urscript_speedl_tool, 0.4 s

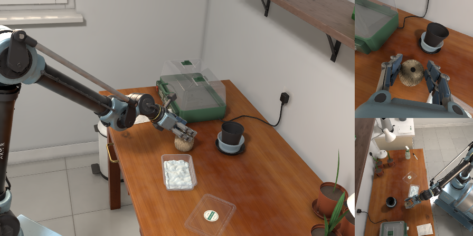R 96 851 1226, 68 64 36, 47 -1 -88, 69. Camera 940, 4 55 84, 100 -8 0

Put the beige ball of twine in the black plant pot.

speedl(in_tool([0.138, 0.012, -0.080, 0.00, 0.00, 0.00]), a=5)
rq_move(128)
